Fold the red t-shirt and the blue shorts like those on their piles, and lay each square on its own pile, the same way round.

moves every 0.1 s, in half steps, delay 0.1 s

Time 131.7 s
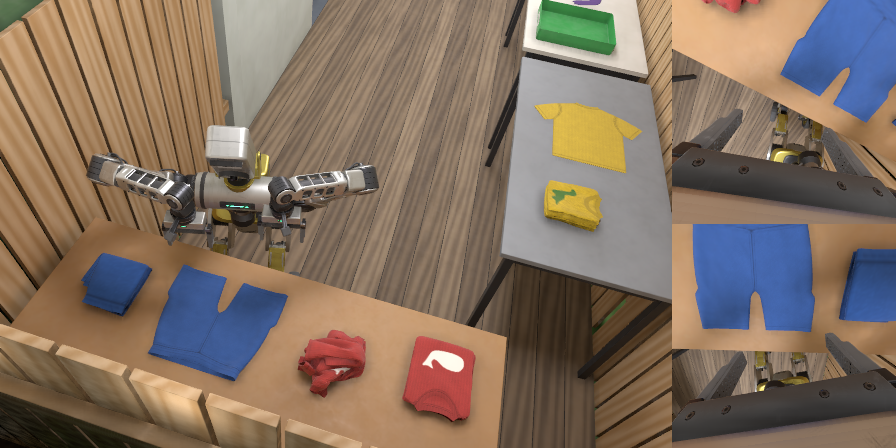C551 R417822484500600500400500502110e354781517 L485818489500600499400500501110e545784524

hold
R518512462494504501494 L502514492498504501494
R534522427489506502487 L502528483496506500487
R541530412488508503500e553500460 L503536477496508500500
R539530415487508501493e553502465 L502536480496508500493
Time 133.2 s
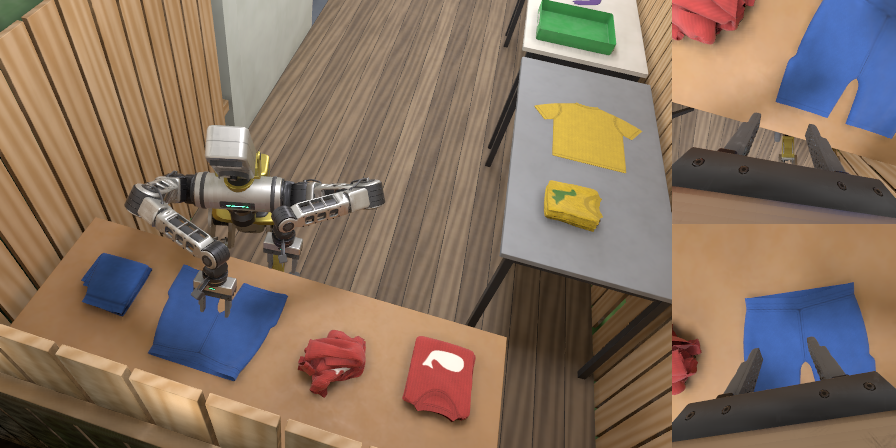C551 R441844436493596472402499519063e386789496 L486843478497599489402499519063e551793518

R529538454487508501500 L499542487496506500500
R529538458487508501493 L502544487496506500493
R526540462488508503500e545522490 L500544488496508500500e507512496
R527540466488506503500 L500542488494508501500
R526542469491504501500 L500544488
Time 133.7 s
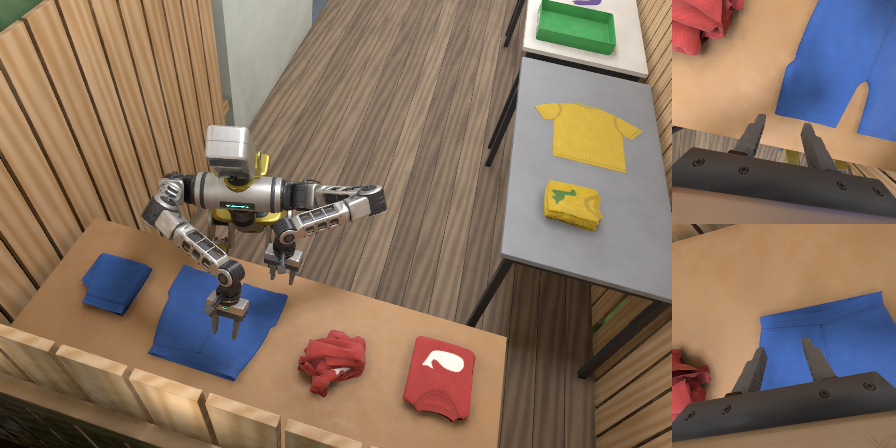C551 R448855425489592462404499526050e397796491 L486854474496599484403500526050e552798516

R525544472 L498546489
R523546473e527548480 L498546489
R521548476e525552479 L499546491
R520550479 L499548491
R521550481 L499550491
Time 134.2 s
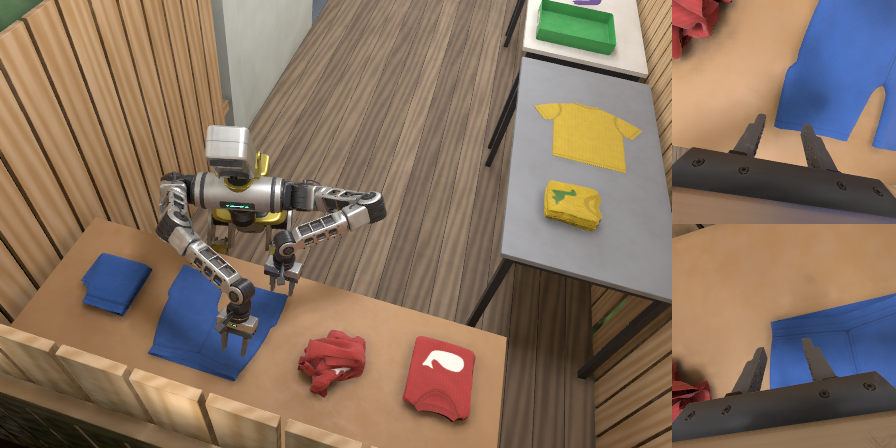C551 R454867417488591460404500528050e406807487 L486867472495598483404500527050e553801512

R518550483e524552489 L500550493e495510484
R518548487e517550490 L500548496
R510532494e513528495 L498530497
hold
hold
